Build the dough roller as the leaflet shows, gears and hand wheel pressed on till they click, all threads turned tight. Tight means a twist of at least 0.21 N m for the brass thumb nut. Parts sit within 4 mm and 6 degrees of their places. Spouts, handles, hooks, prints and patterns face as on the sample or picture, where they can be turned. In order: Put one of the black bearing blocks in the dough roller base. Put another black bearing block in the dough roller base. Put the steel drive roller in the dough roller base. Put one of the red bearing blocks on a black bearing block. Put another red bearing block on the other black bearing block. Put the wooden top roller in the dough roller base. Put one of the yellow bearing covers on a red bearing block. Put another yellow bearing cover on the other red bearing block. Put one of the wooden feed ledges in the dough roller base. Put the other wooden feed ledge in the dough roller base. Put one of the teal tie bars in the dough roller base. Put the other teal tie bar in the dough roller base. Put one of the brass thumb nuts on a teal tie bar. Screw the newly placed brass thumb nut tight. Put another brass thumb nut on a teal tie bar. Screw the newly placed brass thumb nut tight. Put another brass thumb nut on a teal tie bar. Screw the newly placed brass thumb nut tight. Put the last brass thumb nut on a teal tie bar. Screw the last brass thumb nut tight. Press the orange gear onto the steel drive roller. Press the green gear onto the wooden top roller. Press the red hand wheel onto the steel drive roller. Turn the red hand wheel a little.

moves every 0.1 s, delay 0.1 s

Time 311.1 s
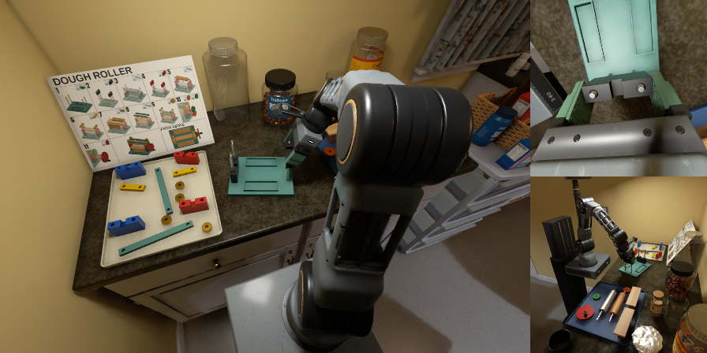C551 R518622371458591500500501600076e532539296

R500530500
R500525500
R500520500
R499514499
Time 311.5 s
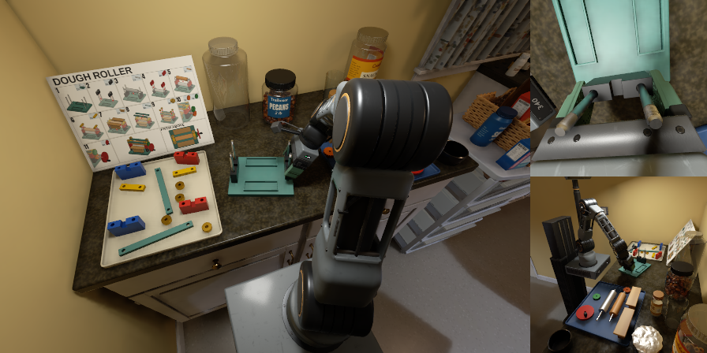C551 R518635371458591500500501600076e533541302

R499507500
hold
hold
R500501500500500500510
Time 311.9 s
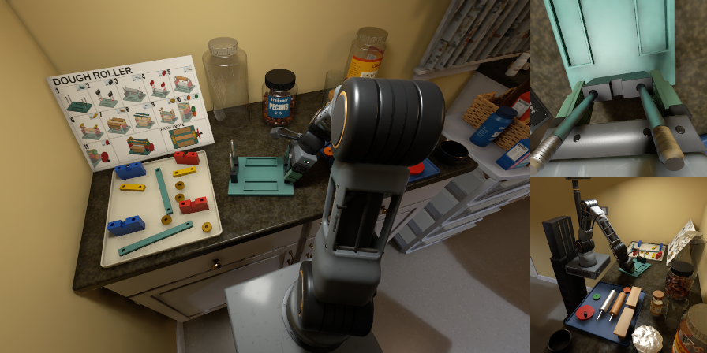C551 R518639371457590500500500600076e533542305

R500501500500500500509
hold
hold
hold
hold
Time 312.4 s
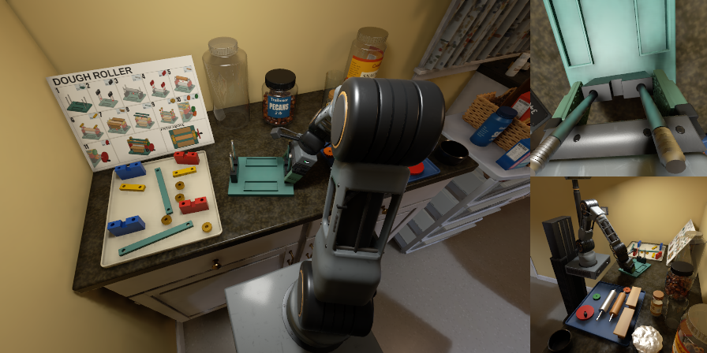C551 R518639371457590500500500600085e533542305

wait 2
R499492500
R499483500
R499470500
R500460500
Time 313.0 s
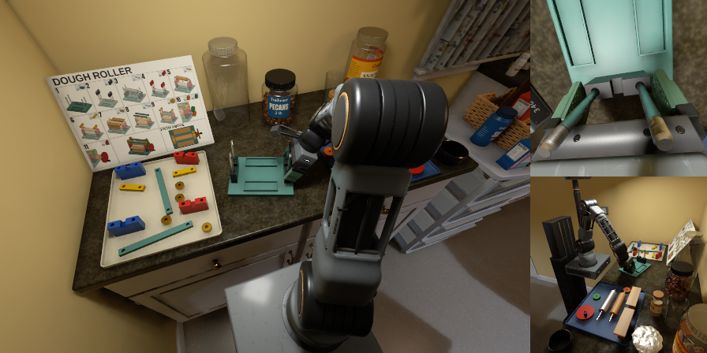C551 R518636370457590500500500600085e532541303

R504456502500499498500
R512460503500498496500
R529476508500497492500
R545493513501495487461
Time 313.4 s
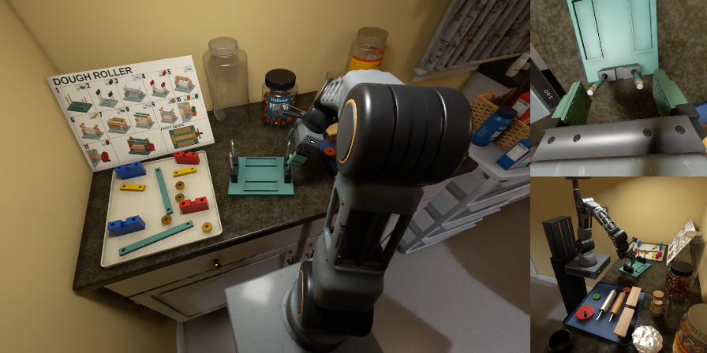C551 R520618371460592500499500600085e532538295

R553502516502494485500
R555502516503493484500
R556501515503493484500
R556502516503494483500
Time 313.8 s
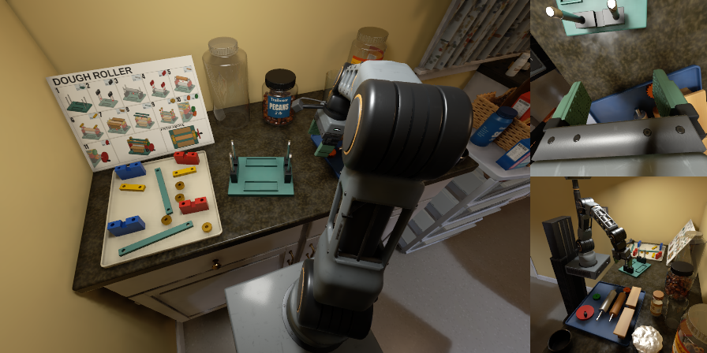C551 R541616377479598500491498600080e535540299

R556502516504494483500
R555503516504493484500
R554507516505493484500
R553514516505494484500
